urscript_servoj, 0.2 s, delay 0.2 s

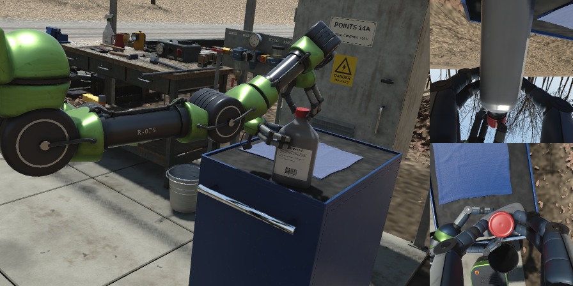R joints 14 84 41 45 -104 91, 838 -321 1134, 39 -3 -92, -7 -100 0, 39, tips 0 -28 145, 12 27 146, -12 28 146. L joints -27 67 33 23 -19 -120, 835 -297 1043, 25 -95 -17, 97 26 0, 49, tips 0 32 145, 12 -34 147, -12 -34 147. Torso joints 437. Camera -268 -878 1428, 75 58 -32, 64 -76 10
servoj([0.2411, 1.4674, 0.7119, 0.7829, -1.8201, 1.5912]) # right
rq_move(177) # right
set_thumb([0.000, -0.028, 0.145]) # right
set_index([0.012, 0.027, 0.146]) # right
set_middle([-0.012, 0.028, 0.146]) # right
servoj([-0.4752, 1.1622, 0.5764, 0.4092, -0.3234, -2.0911]) # left
rq_move(155) # left
set_thumb([0.000, 0.032, 0.145]) # left
set_index([0.012, -0.034, 0.147]) # left
set_middle([-0.012, -0.034, 0.147]) # left
set_torso([0.437])

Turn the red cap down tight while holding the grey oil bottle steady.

servoj([0.2226, 1.4031, 0.8533, 0.7165, -1.7714, 1.7480]) # right
rq_move(217) # right
set_thumb([0.000, -0.021, 0.144]) # right
set_index([0.012, 0.022, 0.146]) # right
set_middle([-0.012, 0.022, 0.146]) # right
servoj([-0.4757, 1.1638, 0.5733, 0.4082, -0.3216, -2.0898]) # left
rq_move(186) # left
set_thumb([0.000, 0.009, 0.139]) # left
set_index([0.012, -0.011, 0.141]) # left
set_middle([-0.012, -0.010, 0.141]) # left
